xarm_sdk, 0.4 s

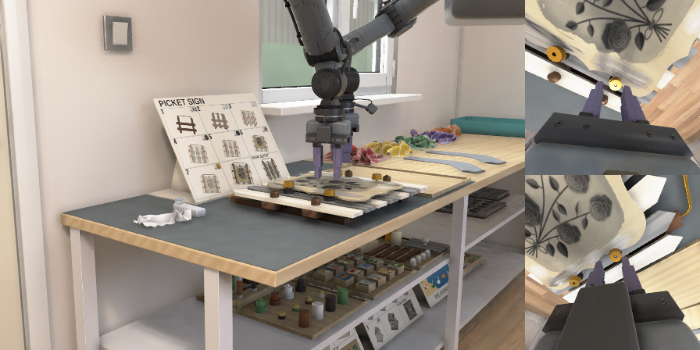R 330 -289 105, 0 0 -100, 64 -77 0, 34. L 334 -40 105, 0 -1 -100, -99 11 0, 34. Base. Camera 165 1299 354, 23 -95 -19, -97 -24 0
right.set_servo_cartesian([329.8, -289.4, 104.6, 179.8, -0.1, 39.9])
right.set_gripper_position(307)
left.set_servo_cartesian([333.9, -39.8, 105.0, -179.9, -0.4, -96.6])
left.set_gripper_position(304)
base.move(0.0, 0.0, 0.0)

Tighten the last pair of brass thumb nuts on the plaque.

right.set_servo_cartesian([314.1, -281.2, 113.5, 180.2, 0.1, 88.7])
left.set_servo_cartesian([350.1, -47.7, 113.9, -180.4, -0.1, -48.1])
